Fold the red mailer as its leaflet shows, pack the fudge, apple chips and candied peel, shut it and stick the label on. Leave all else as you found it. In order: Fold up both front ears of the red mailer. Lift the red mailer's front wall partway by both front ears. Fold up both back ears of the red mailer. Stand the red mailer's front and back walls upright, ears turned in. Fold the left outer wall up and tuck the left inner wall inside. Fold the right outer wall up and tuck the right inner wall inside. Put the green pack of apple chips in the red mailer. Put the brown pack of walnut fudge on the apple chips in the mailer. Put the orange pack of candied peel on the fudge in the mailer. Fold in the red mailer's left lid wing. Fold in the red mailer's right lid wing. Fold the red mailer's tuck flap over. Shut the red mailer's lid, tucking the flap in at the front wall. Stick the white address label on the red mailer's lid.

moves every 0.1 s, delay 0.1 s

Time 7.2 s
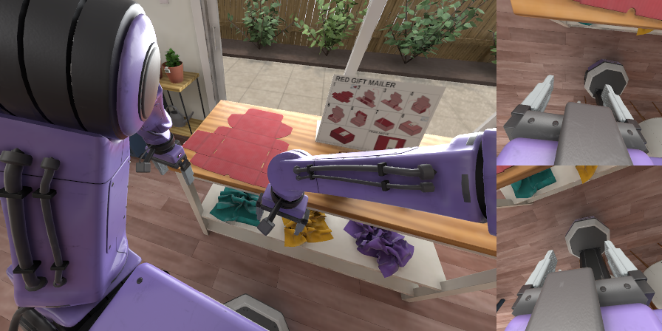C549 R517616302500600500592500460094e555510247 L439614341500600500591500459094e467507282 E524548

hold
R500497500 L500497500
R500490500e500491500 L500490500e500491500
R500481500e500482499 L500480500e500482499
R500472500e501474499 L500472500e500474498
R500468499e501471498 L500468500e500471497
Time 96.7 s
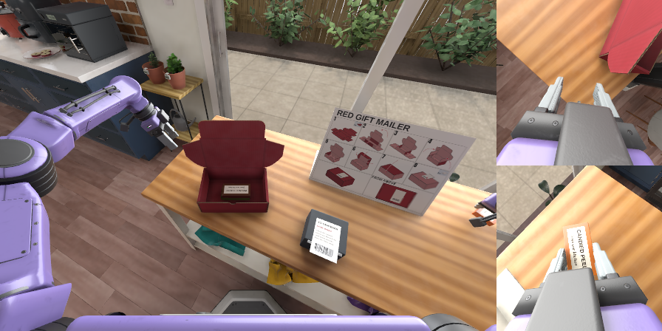C551 R701641315555578530548500412051e630577232 L426617379538592500521492403060e399556295 E500550

R419475476499473501500
R415478479498472501500
R412481483498470502500e475517450
R410484489498469502500e477511458
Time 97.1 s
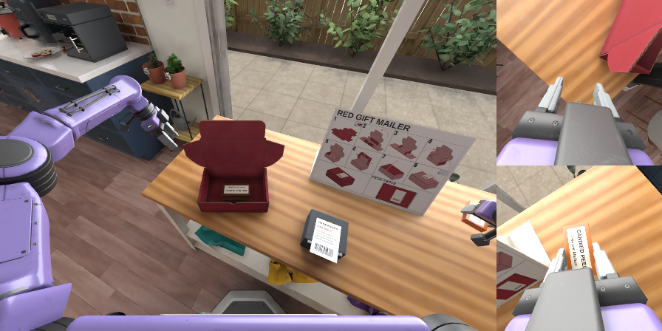C551 R676633309544579543571499429051e624589209 L426617379538592500521492403060e399556296 E500550

R408486495498468502500e480508467
R407489501499467502500e485503477
R406491508499466501500e490502485
R406493513499465501500e497499494
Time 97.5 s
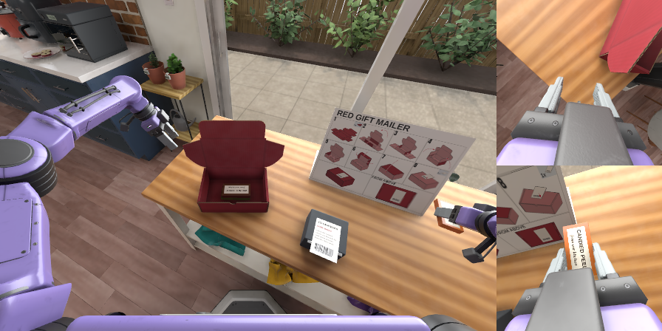C551 R648629308527580554590500456051e617592197 L426617379538592500521492403060e399556296 E500550

R406495518499465501500e504496504
R407497522500464501500e510494513
R407497524500464501500e516492522
R407498524500464501500e520490531
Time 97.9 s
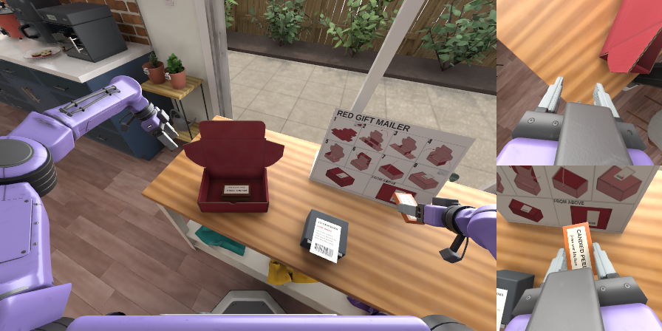C551 R619627314505580560600499492051e617592196 L426617379538592500521492403060e399556296 E500550

R407497524500464501500
R407497523500464501500
R407498523500464501500
R408498522500464501500e522472568
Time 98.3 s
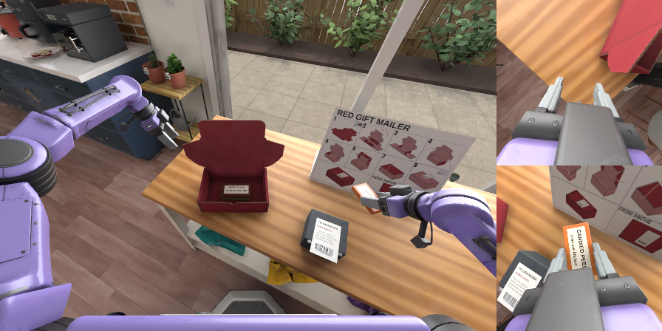C551 R591625322483579558596499529051e623588207 L426617379538592500521492403060e399556296 E500550

R408498521500464501500
R409498521500464501500
R410498520500465501500
R410499519500466501500
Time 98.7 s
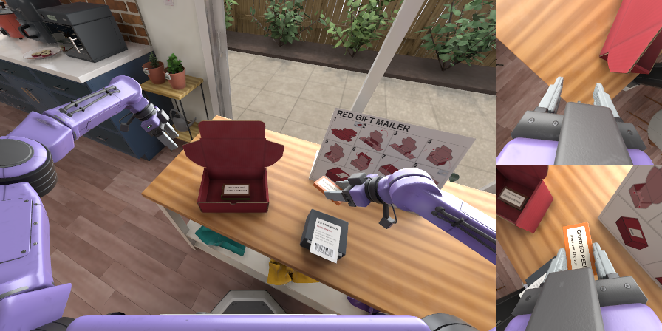C551 R562624329462579548578499563051e630578230 L426617379538592500521492403060e399556296 E500550

R410500519500467501500
R410502518500468502500e462455593
R409504518501469502500e453470588
R409505517501470503500e448487581
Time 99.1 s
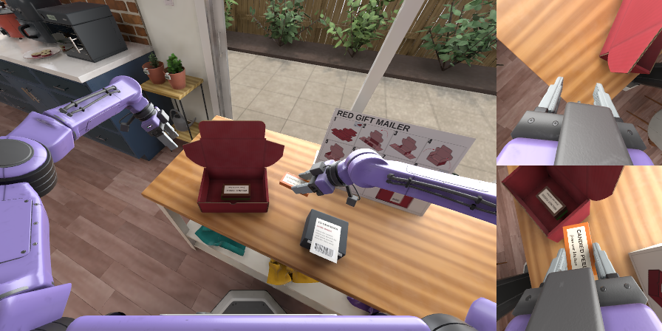C551 R535624335447579531551500586051e625559259 L426617379538592500521492403060e399556295 E500550

R408506517501471503500e442501576
R409507516500471503500e439513569
R409511515500472503500e434523563
R418521513500475503500
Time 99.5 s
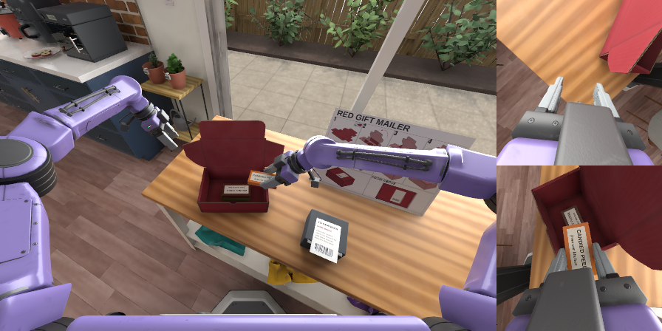C551 R508626341439578514521500598051e608556283 L426617379538592500521492403060e399556295 E500550

R438543509500481503500
R461558505
R481557502500495502500
R492543500
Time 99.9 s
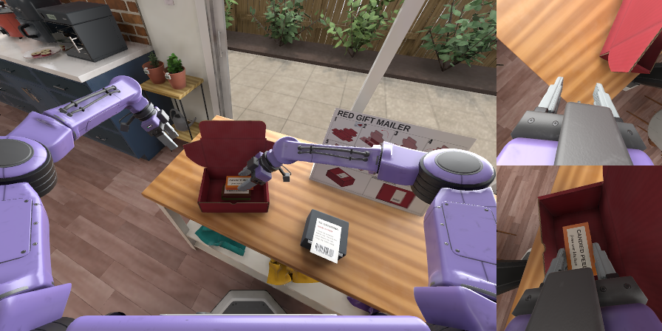C551 R489638344436577501501500600051e591566298 L426617379538592500521492403060e399556295 E500550

R497525500
R499512499
hold
hold
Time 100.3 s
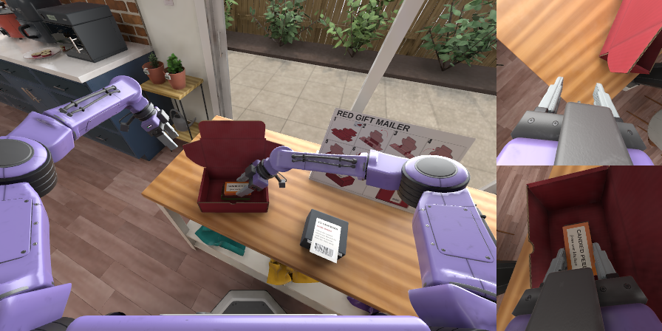C551 R488645344435576501501500600051e588572300 L426617379538592500521492403060e399556296 E500550

hold
L511506504502500501500
L523510506504501501500
L535514502504501501500e503500502
L539513494503501500500e497498498
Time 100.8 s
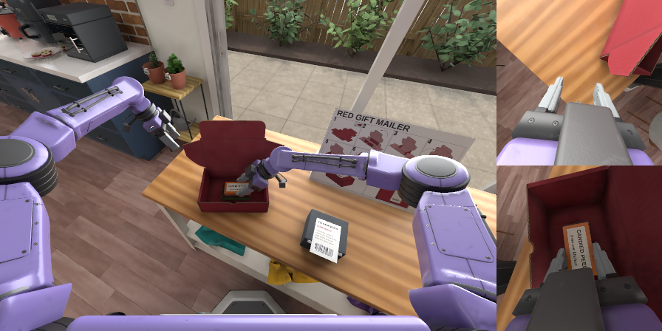C551 R488645344435576501501500600051e588572299 L429618380538593502521493402060e400556296 E500550

L534509476502503496500
L527504459502505490500
L524500451503507484500
L526497451503509480500
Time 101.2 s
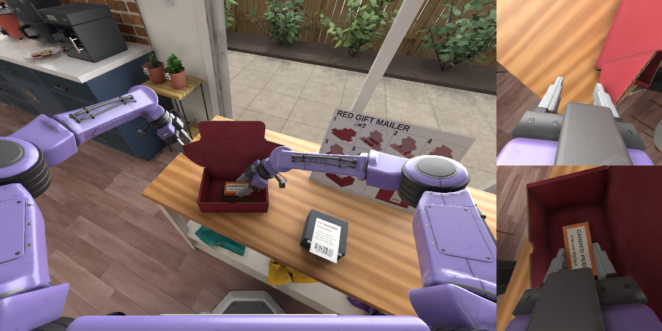C551 R488645344435576501501500600051e587572299 L439622374540591504518496402060e395555293 E500550

L533493461503510477500
L540491472501511476500
L545489488501511475500
L546488502500511474490
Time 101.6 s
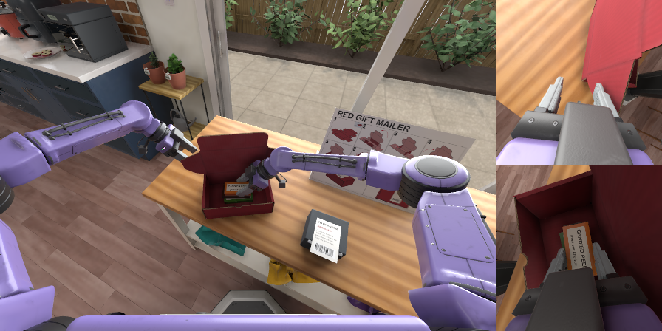C551 R488645344435576501501500600051e588572300 L449621361560580502507496400060e385557285 E500550

L542489512500510475500
L535490516499508476500
L523493513499505483500
L512496508500502490460
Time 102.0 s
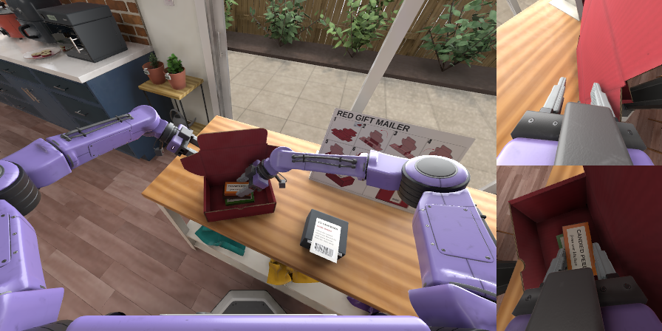C551 R488645344435576501501500600051e588572299 L462617363579562493495496400050e389564290 E500550

L504499503500500496460
L501500501500500499480
hold
hold
